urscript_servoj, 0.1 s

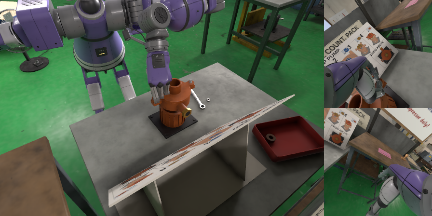R joints 30 83 47 112 87 -96 17, 419 -434 217, 0 0 -100, 100 0 0, 96, tips 15 -12 123, 21 106 124, 4 106 125, -13 107 122. L joints 148 47 -98 116 75 -71 60, 538 104 143, 1 1 -100, -97 23 -1, 3, tips 21 -33 107, 18 -58 109, 7 -45 63, -10 -43 55. Torso joints 291. Base. Camera 959 -34 550, -66 24 -71, 36 93 -2
servoj([0.5211, 1.4472, 0.8190, 1.9580, 1.5155, -1.6791, 0.2976]) # right
rq_move(0) # right
set_thumb([0.015, -0.012, 0.123]) # right
set_index([0.021, 0.106, 0.124]) # right
set_middle([0.004, 0.106, 0.125]) # right
set_ring([-0.013, 0.107, 0.122]) # right
servoj([2.5771, 0.8177, -1.7120, 2.0328, 1.3158, -1.2339, 1.0519]) # left
rq_move(247) # left
set_thumb([0.021, -0.033, 0.107]) # left
set_index([0.018, -0.058, 0.109]) # left
set_middle([0.007, -0.045, 0.063]) # left
set_ring([-0.010, -0.043, 0.055]) # left
set_torso([0.291])
set_base([0.000, 0.000, 0.0000])

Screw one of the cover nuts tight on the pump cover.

servoj([0.5208, 1.4490, 0.8184, 1.9587, 1.5159, -1.6785, 0.2991]) # right
servoj([2.5737, 0.8198, -1.7137, 2.0319, 1.3167, -1.2335, 1.0551]) # left
rq_move(255) # left
set_thumb([0.019, -0.047, 0.099]) # left
set_index([0.021, -0.043, 0.100]) # left
set_ring([-0.010, -0.042, 0.056]) # left
